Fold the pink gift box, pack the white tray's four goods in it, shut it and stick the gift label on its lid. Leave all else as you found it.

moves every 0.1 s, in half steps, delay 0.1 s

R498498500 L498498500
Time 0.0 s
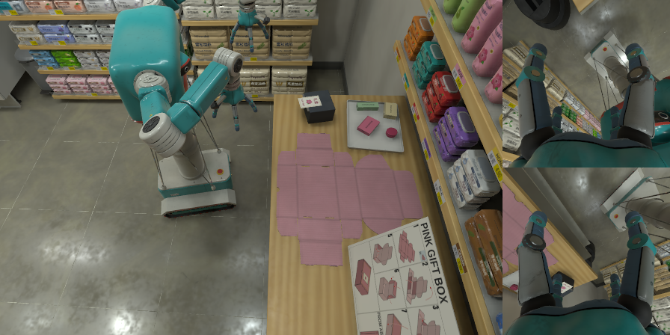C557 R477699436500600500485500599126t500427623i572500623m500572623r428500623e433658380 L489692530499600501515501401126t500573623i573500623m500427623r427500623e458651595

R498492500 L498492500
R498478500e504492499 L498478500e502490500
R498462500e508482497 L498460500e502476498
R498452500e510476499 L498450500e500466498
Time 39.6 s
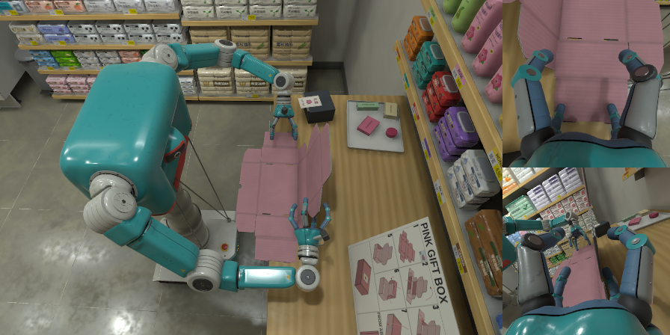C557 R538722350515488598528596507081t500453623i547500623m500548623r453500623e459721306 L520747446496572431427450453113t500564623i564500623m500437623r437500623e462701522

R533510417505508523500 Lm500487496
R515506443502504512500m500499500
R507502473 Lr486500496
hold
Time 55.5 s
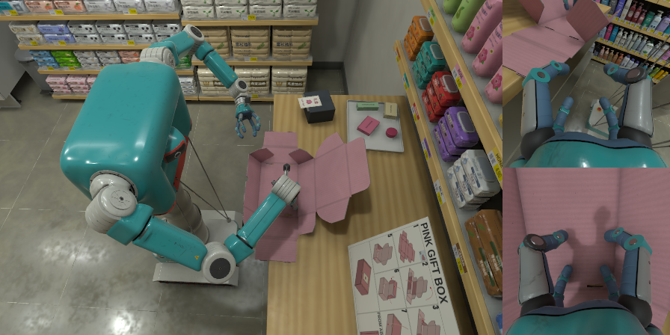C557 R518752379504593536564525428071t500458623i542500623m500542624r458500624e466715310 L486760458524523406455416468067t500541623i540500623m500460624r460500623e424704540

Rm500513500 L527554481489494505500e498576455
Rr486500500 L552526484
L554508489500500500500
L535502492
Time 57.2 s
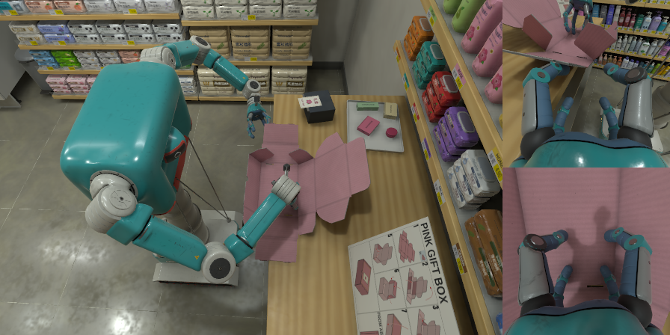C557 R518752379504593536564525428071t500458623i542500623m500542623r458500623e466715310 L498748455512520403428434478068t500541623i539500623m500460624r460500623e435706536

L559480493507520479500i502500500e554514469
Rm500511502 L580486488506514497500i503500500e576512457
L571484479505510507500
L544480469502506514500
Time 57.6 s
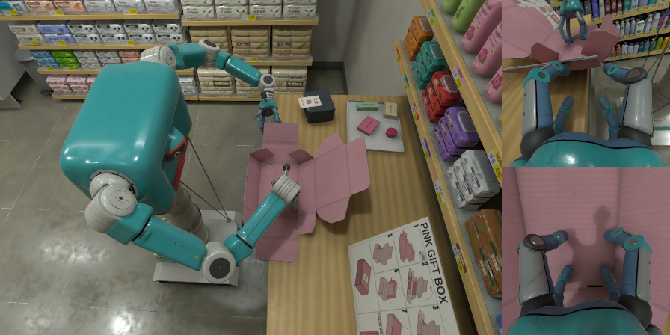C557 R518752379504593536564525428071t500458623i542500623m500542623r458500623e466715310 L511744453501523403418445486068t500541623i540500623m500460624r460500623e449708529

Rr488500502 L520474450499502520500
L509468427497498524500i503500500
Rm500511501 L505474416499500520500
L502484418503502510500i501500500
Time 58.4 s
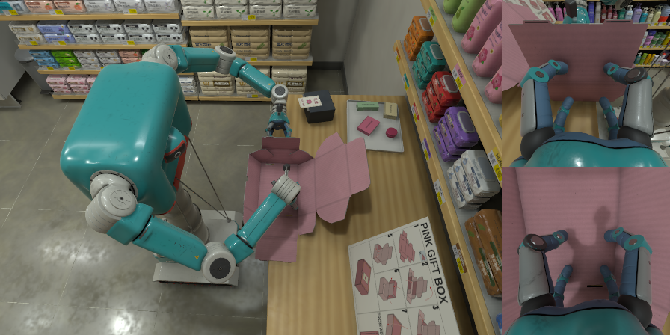C557 R518752379504593536564526428071t500458623i542500623m500542623r458500623e466715310 L514736423492527404428432487068t500541623i542500623m500460624r460500623e464706518

L499498458524500499500i499500500
L501498478518498500500
Rm500510501 L503500504498500500500
L504504531478502501500
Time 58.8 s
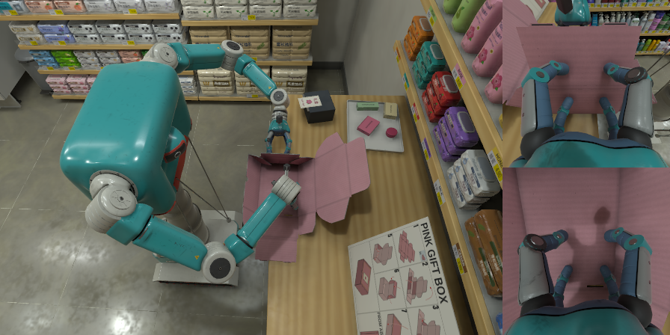C557 R518752379504593536564526428071t500458623i542500623m500542623r458500623e466715310 L514736416492540409427435477068t500541623i540500623m500460624r459500623e468700517

Rr488500501 L505522555469498502500
L507538569468494502500
L509542574478494501500
L509538576
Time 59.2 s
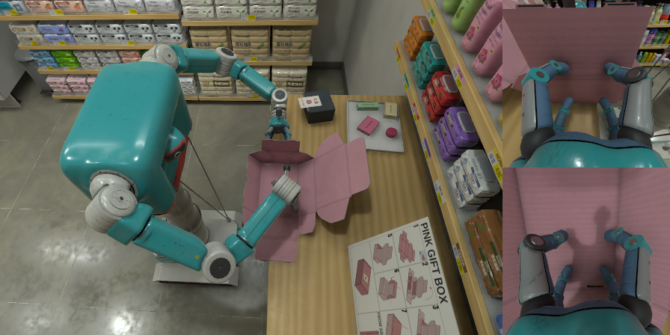C557 R518752379504593536564526428071t500458623i542500623m500542623r458500623e466715310 L514741429494519402428431491068t500541623i541500623m500460624r459500623e458712518

L509518588504498500500
L509498602514496502500
L506480596520496501500
L503472575524496499500
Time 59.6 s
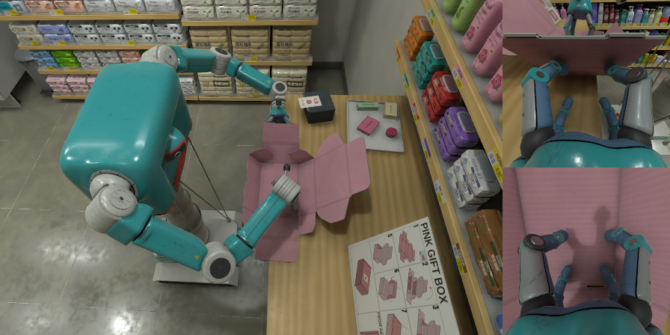C557 R518752379504593536564526428071t500458623i542500623m500542623r458500623e466715310 L516744449497524403429431485068t500541623i541500623m500460624r459500623e453706526

Rm500509501 L503480543518496500500e494454533
L504492515
hold
hold
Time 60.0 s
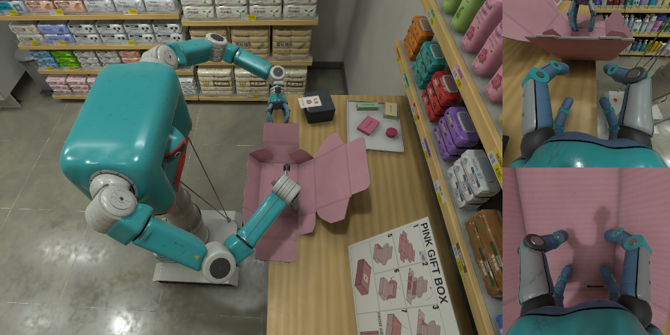C557 R518752379504593536564526428071t500458623i542500623m500542623r458500623e466715310 L516741457499534406429433477068t500541623i541500623m500460624r459500623e452700531

hold
Rr489500502
R497526494t500501500i498500500m500501501r498500501 L502476498505502495500t500495500i495500500m500505500r505500500
R498514486t500508499i489500498m500490499r510500499 L501420494519508480500
R497502473t500515497i478500495m500478495r522500495 L499382492528516467500t500495500i495500500m500505500r505500500
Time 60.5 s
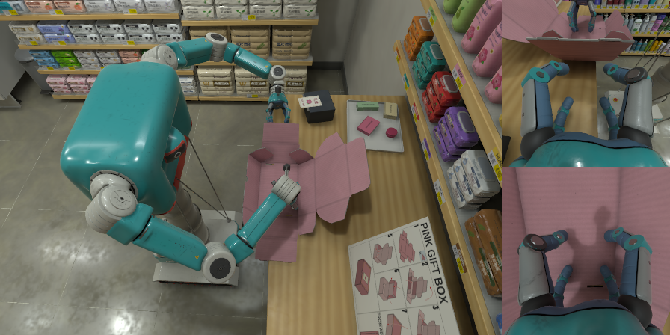C557 R518752379503593537565526428070t500459623i541500623m500542623r458500623e465715309 L516737457499537407426437476064t500539623i539500623m500461624r461500623e452694534

R497490463t500520495i473500492m500472492r528500492 L498392488533520464500t500494500i495500500m500506500r505500500
R497478463t500496501i507500501m500506501r494500501 L496416481535522464500t500497500i498500500m500502500r502500500
R497478461502498500500i515500504m500515504 L498440471535528464500t500493498i491500498m500510497r510500497
R496480449500498500500 L499454458535536464500t500498500i498500500m500502500r502500500
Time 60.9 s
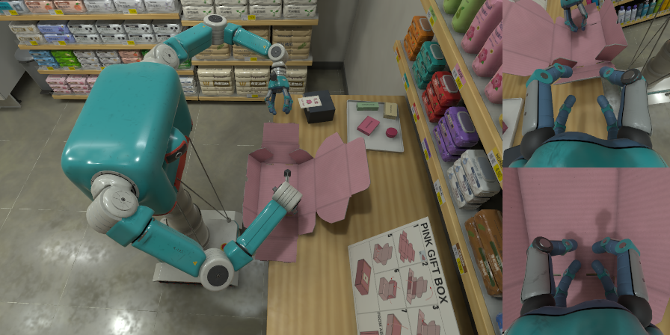C557 R518750372503593538564527428042t500470621i526500620m500526620r474500620e464714303 L516716454498560420409466477053t500533623i534500623m500466624r466500623e457679535

R495484431 L501462442535540464500t500496499i495500499m500506499r506500499
R492486418e470498448 L501468432536542466500t500501501i501500501m500498501r498500501e567464448
R491488414 L499474425534544468500
R493492427 L500482419532544470500
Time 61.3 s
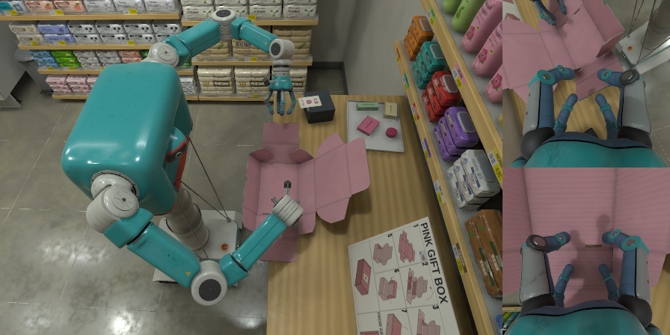C557 R517747356502593538565527429064t500461623i538500623m500539623r461500623e458713292 L517709441495580440400496502046t500530623i531500623m500471623r470500623e471671524

R495494457 L501494413530544471500t500501500
R496496483 L502508405528544473500
R499496496 L501526393527546477500
L502544385525546479500
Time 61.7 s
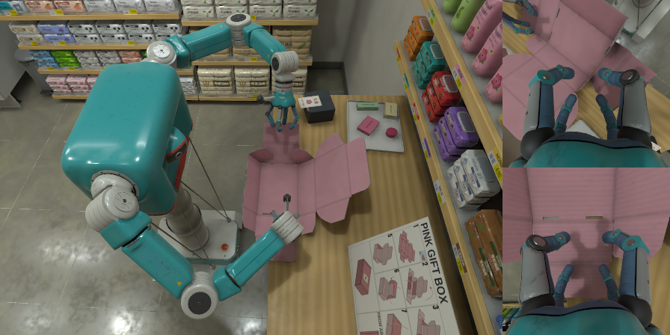C557 R516747348502593538565527429064t500461623i539500623m500539623r461500623e456712288 L517710422496592461408512537049t500532623i531500623m500469623r468500623e486669502

L500558387522544483500
L495570399518540486500
L490586416511532489500
R498498500 L491598440507522493500
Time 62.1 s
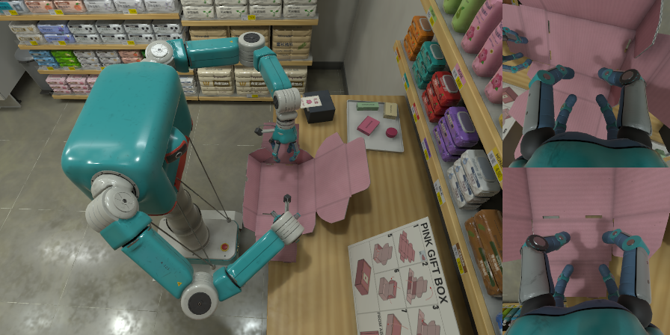C557 R516747347502593538565527429064t500461623i539500623m500539623r461500623e456712288 L517724398498597478427514567049t500532623i531500623m500469623r468500623e493674477

L494604471502512496500
L497596494
L498578502
L498560500
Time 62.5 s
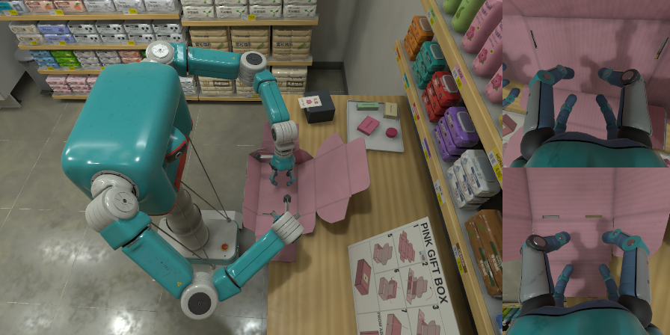C557 R516747347502593538565527429064t500461623i539500623m500539623r461500623e456712288 L516747393498598480433514573049t500532623i531500623m500469623r468500623e491684471

L498546500
L498534500
L498526502
L498530502
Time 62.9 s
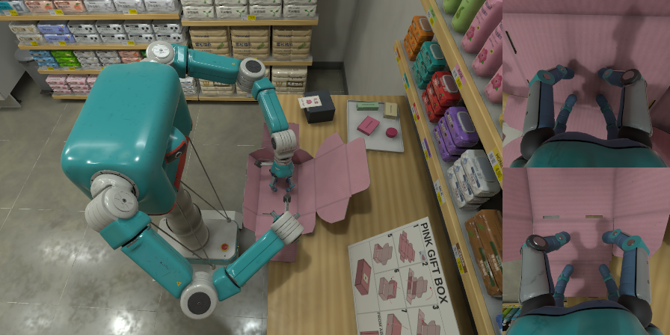C557 R516746347502593538565527429064t500461623i539500623m500539623r461500623e456712288 L516754393499598480433514573049t500531622i531500623m500469623r468500622e490687470

hold
Li497500499m500503499r502500500
Lt500497500i492500498m500508498r507500499
Lt500493499i487500496m500513496r512500498
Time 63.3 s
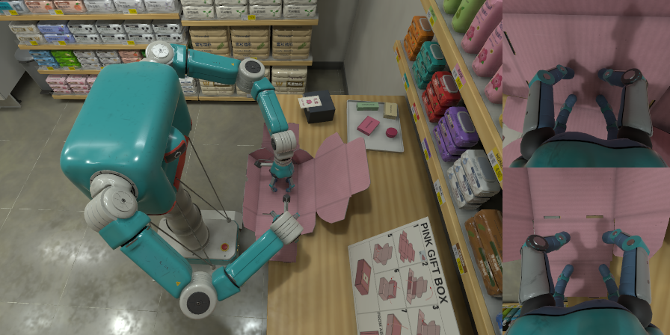C557 R515746347502593538565527429064t500461623i539500623m500539623r461500623e456712288 L516754393499598481433513573047t500531622i530500623m500470623r469500622e490687469

L500528500
Li495500498m500505498r505500499
R502498496 Lt500498502i502500501m500498501r499500501
Lt500501503i506500502m500494502r495500502
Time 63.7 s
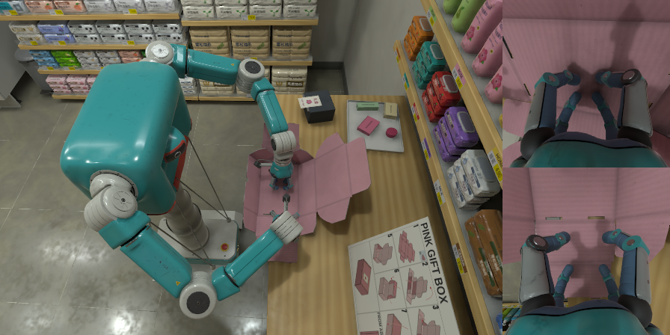C557 R515746348502593538565527429064t500461623i539500623m500539623r461500623e456712288 L515755393497598481433512573032t500526619i520500620m500480620r479500620e490688469

Lt500502503i507500502m500493502r494500502
Lt500503503m500494501r493500502
Li504500501m500495501r493500502
R504500497502498500500 Lt500504503i504500501r492500502
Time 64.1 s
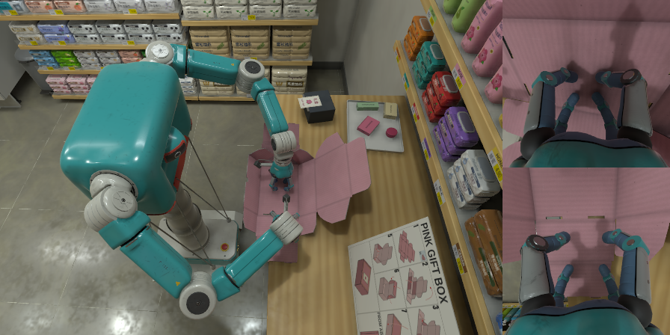C557 R515746347502593538565527429064t500461623i539500623m500539623r461500623e456712288 L515755393498598481433512573039t500527619i526500622m500474622r478500620e490688469

R525506481508474497500e511478493 Lm500497501
R554512458519444494500e530464502 Lr493500503
R567512452523432493500 Lt500503503m500500501r494500502
R559512465523436493500 Lt500501503i498500500m500502500r496500502
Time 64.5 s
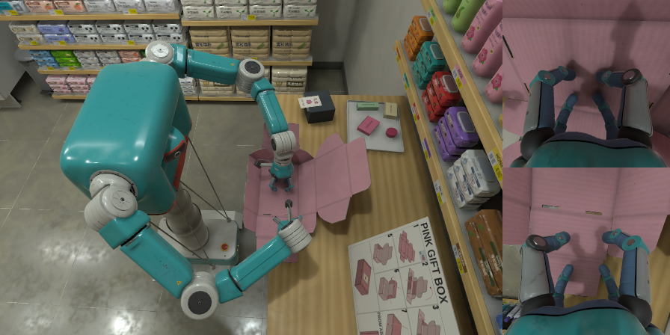C557 R522748341493589546582531452064t500461623i539500623m500539623r461500623e462706290 L516754393498598481433513573043t500527619i529500622m500471623r477500620e490688469

R549512476519444492500
R534510486513460494500 Lm500502499
R520506499508476497500 Lt500502503
R508504531504488499500 Li501500500m500499500r495500502
